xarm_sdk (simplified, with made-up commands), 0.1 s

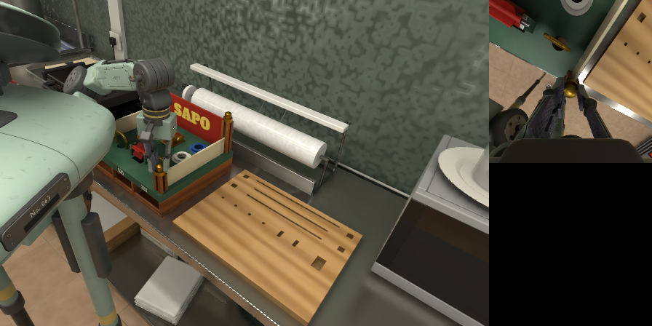R 380 -184 177, -1 0 -100, 4 -100 0, 21. Base. Camera -261 -468 704, 80 7 -59, 17 -98 11
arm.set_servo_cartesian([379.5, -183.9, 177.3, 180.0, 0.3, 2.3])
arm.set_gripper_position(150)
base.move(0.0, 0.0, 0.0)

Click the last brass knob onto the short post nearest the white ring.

arm.set_servo_cartesian([380.8, -184.5, 170.3, 180.1, 0.3, 2.3])
arm.set_gripper_position(70)
